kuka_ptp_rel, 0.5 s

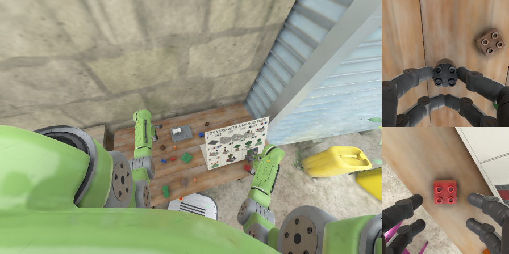R joints 19 -12 29 73 145 110 128, 414 -315 43, 0 0 -100, 100 -4 0, 54, tips 18 -35 146, 18 35 147, -18 35 147, -18 -35 147. L joints 28 -6 39 56 34 -108 35, 443 391 64, 0 1 -100, -88 -47 0, 25, tips 19 20 146, 18 -21 146, -18 -5 141, -18 5 141. Torso joints 779. Base. Camera 99 18 891, 52 13 -85, 25 -97 0

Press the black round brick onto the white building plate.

R: PTP_REL {A1 0.06, A2 -0.13, A3 0.05, A4 0.12, A5 0.01, A6 0.02, A7 -0.07}
R: GRIP(54.2)
L: PTP_REL {A1 -16.74, A2 11.88, A3 -1.80, A4 -11.10, A5 -0.50, A6 1.19, A7 16.99}
L: GRIP(9.9)
